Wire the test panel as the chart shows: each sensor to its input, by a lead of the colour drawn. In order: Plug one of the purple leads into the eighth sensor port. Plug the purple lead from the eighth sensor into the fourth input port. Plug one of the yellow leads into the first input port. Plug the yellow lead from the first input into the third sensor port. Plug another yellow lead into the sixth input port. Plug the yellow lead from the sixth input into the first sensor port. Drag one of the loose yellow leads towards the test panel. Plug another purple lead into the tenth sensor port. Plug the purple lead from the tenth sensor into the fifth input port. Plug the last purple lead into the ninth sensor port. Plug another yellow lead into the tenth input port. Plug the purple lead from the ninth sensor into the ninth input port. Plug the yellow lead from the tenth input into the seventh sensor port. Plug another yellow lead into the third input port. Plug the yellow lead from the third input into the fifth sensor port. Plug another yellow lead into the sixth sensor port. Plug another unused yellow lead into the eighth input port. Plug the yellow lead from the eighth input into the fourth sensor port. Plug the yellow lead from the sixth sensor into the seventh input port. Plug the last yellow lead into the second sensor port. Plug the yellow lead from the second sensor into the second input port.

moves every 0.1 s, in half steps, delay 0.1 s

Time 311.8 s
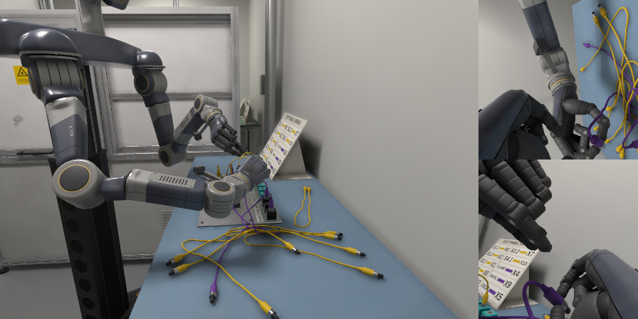C514 R508559448520549585556423531002t517534606i518558608m507545563r490543556l478542551e410545389 L497543450579556473533500595014t515473624i516433625m506457574r490460566l479461560e424562525

R499494507506502500500e497510513 L506510500499500499500
Re500504506
hold
hold
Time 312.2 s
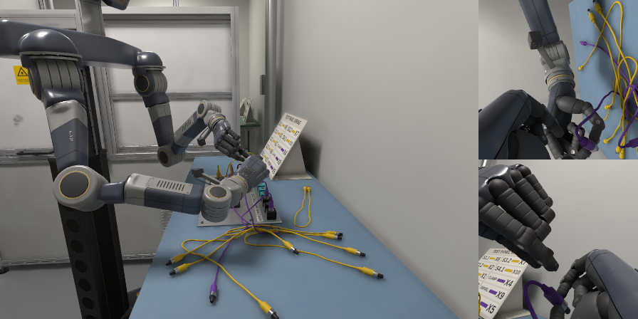C514 R508558449523543587557421524002t517534606i518558608m507545563r490543556l478542551e408548392 L499546449579554472533500594014t515473624i516433625m506457574r490460566l479461560e423562525

hold
hold
L497500500
hold
R496500502 L497500500
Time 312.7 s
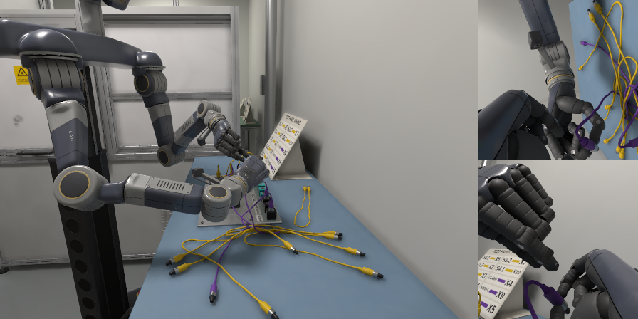C514 R508558449523544587557421524002t517534606i518558608m507545563r490543556l478542551e408548392 L499546449579554472533500594014t515473624i516433625m506457574r490460566l479461560e423562525

hold
hold
R499498501
hold
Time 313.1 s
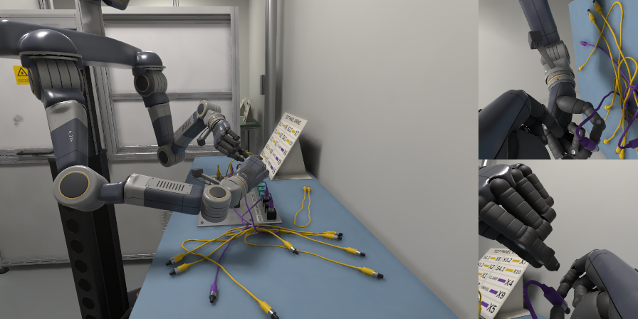C514 R508558449523544587557421524002t517534606i518558608m507545563r490543556l478542551e408549392 L499546449579554472533500594014t515473624i516433625m506457574r490460566l479461560e423562525

hold
hold
hold
hold
L500510497504492493500
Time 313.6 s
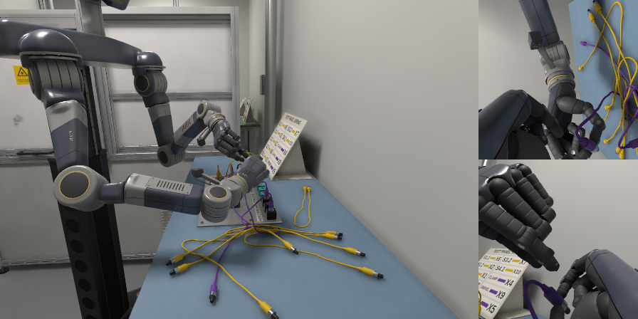C514 R508558449523544587557421524002t517534606i518558608m507545563r490543556l478542551e408548392 L499546449579554472533500594014t515473624i516433625m506457574r490460566l479461560e423562525

L501520493506486487500
L502526494
L508526497
L511522499
